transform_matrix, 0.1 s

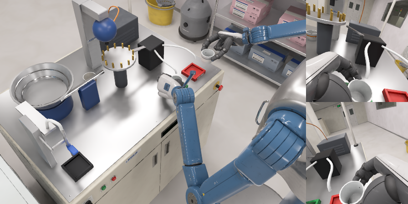R 648 -287 112, 26 73 -63, 94 -34 0, 62, tips 21 24 177, 33 109 178, 9 106 178, -14 61 80, -31 59 72. L 676 -33 58, 20 -74 -64, -97 -26 0, 62, tips 21 -24 177, 33 -107 178, 9 -108 178, -14 -61 80, -31 -59 72. Camera 34 822 1134, 45 -47 -76, -73 -69 0
right matrix: 0.221 0.939 0.264 0.648 0.592 -0.344 0.729 -0.287 0.775 -0.004 -0.632 0.112; gripper: 0.062; thumb: 0.021 0.024 0.177; index: 0.033 0.109 0.178; middle: 0.009 0.106 0.178; ring: -0.014 0.061 0.080; little: -0.031 0.059 0.072
left matrix: 0.169 -0.966 0.198 0.676 -0.621 -0.260 -0.739 -0.033 0.765 0.001 -0.644 0.058; gripper: 0.062; thumb: 0.021 -0.024 0.177; index: 0.033 -0.107 0.178; middle: 0.009 -0.108 0.178; ring: -0.014 -0.061 0.080; little: -0.031 -0.059 0.072

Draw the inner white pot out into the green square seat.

right matrix: 0.221 0.939 0.264 0.648 0.592 -0.344 0.729 -0.286 0.775 -0.004 -0.631 0.112; gripper: 0.047; thumb: 0.022 0.036 0.175; index: 0.033 0.101 0.177; middle: 0.009 0.102 0.177; ring: -0.015 0.062 0.079; little: -0.030 0.059 0.073
left matrix: 0.169 -0.965 0.200 0.676 -0.621 -0.262 -0.739 -0.032 0.765 0.001 -0.644 0.058; gripper: 0.063; index: 0.033 -0.108 0.178; middle: 0.009 -0.109 0.178; ring: -0.014 -0.060 0.080; little: -0.030 -0.059 0.073
